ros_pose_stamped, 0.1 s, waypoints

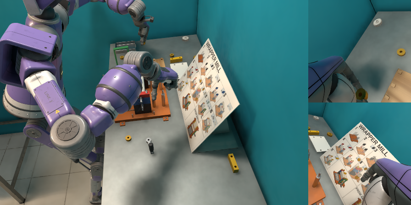R 466 -180 232, 0 0 -100, 86 50 0, 61, tips 15 -6 125, 15 99 126, 6 43 74, -10 40 66. L 401 356 126, -20 -20 -96, -36 -90 26, 10, tips 15 -29 124, 15 -63 125, 6 -45 63, -10 -42 56. Base. Camera 408 -871 878, 1 70 -71, 99 -9 -7
right_pose: {position: {x: 0.4658, y: -0.1803, z: 0.2324}, orientation: {x: 0.498, y: 0.867, z: 0.002, w: 0.001}}
right_gripper: {position: 0.0615}
right_thumb: {thumb_x: 0.0153, thumb_y: -0.0055, thumb_z: 0.1245}
right_index: {index_x: 0.0151, index_y: 0.0985, index_z: 0.1256}
right_middle: {middle_x: 0.0060, middle_y: 0.0433, middle_z: 0.0743}
right_ring: {ring_x: -0.0102, ring_y: 0.0404, ring_z: 0.0656}
left_pose: {position: {x: 0.4008, y: 0.3564, z: 0.1257}, orientation: {x: 0.971, y: -0.193, z: -0.079, w: 0.119}}
left_gripper: {position: 0.0098}
left_thumb: {thumb_x: 0.0152, thumb_y: -0.0291, thumb_z: 0.1236}
left_index: {index_x: 0.0152, index_y: -0.0632, index_z: 0.1248}
left_middle: {middle_x: 0.0064, middle_y: -0.0446, middle_z: 0.0632}
left_ring: {ring_x: -0.0097, ring_y: -0.0423, ring_z: 0.0565}
base: {forward: 0.0000, left: 0.0000, turn_left: 0.000}

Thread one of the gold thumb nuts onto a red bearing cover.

right_pose: {position: {x: 0.4656, y: -0.1797, z: 0.2323}, orientation: {x: 0.500, y: 0.866, z: 0.002, w: 0.002}}
right_gripper: {position: 0.0613}
right_thumb: {thumb_x: 0.0153, thumb_y: -0.0050, thumb_z: 0.1245}
right_index: {index_x: 0.0151, index_y: 0.0985, index_z: 0.1257}
right_middle: {middle_x: 0.0060, middle_y: 0.0433, middle_z: 0.0744}
right_ring: {ring_x: -0.0102, ring_y: 0.0404, ring_z: 0.0657}
left_pose: {position: {x: 0.4029, y: 0.3054, z: 0.1552}, orientation: {x: 0.912, y: -0.360, z: -0.104, w: 0.165}}
left_gripper: {position: 0.0000}
left_thumb: {thumb_x: 0.0170, thumb_y: -0.0448, thumb_z: 0.1190}
left_index: {index_x: 0.0174, index_y: -0.0488, index_z: 0.1201}
left_middle: {middle_x: 0.0064, middle_y: -0.0447, middle_z: 0.0633}
left_ring: {ring_x: -0.0097, ring_y: -0.0415, ring_z: 0.0569}
base: {forward: 0.0003, left: -0.0001, turn_left: -0.001}
